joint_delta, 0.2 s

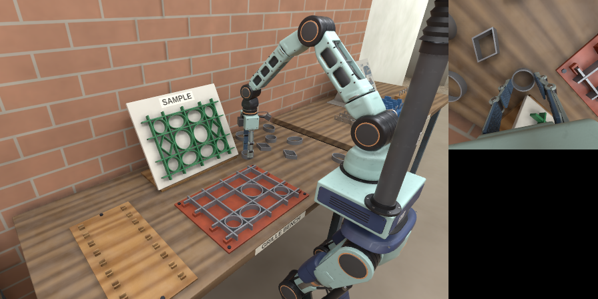R joints 4 40 7 100 -7 40 -53, 538 9 35, 0 0 -100, -86 50 -1, 57. Torso joints 381. Base. Camera -234 847 650, 66 -59 -48, -67 -75 0

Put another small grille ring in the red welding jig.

R500498500500500502500492 B500500500
